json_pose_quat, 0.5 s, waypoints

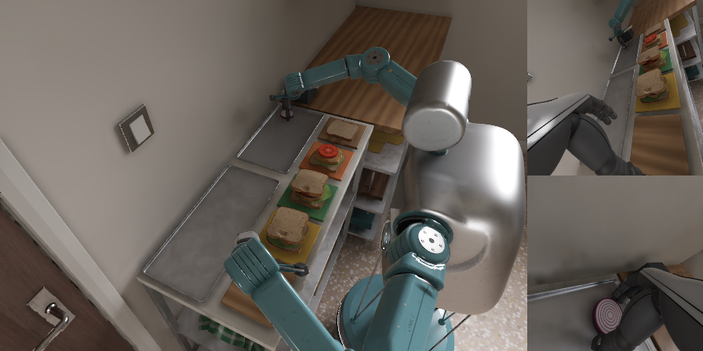R 676 -391 18, 0 0 -100, 51 -86 0, 67, tips 15 6 124, 21 88 125, 4 88 125. L 410 402 193, 0 0 -100, -65 76 0, 84, tips 15 3 124, 21 -96 125, 4 -96 125. Base. Camera 198 718 864, 34 -62 -71, -90 -44 -4
{"right": {"position": [0.676, -0.391, 0.018], "rotation": [0.001, 0.964, 0.266, 0.002], "gripper": 0.067, "thumb": [0.015, 0.006, 0.124], "index": [0.021, 0.088, 0.125], "middle": [0.004, 0.088, 0.125]}, "left": {"position": [0.410, 0.402, 0.193], "rotation": [0.000, 0.345, -0.939, 0.002], "gripper": 0.084, "thumb": [0.015, 0.003, 0.124], "index": [0.021, -0.096, 0.125], "middle": [0.004, -0.096, 0.125]}, "base": [0.000, 0.000, 0.000]}

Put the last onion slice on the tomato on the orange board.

{"right": {"position": [0.676, -0.391, 0.017], "rotation": [0.000, 0.964, 0.266, 0.001], "gripper": 0.039, "thumb": [0.016, 0.017, 0.125], "index": [0.021, 0.080, 0.125], "middle": [0.004, 0.081, 0.125]}, "left": {"gripper": 0.083, "thumb": [0.015, 0.002, 0.124], "middle": [0.004, -0.097, 0.125]}}
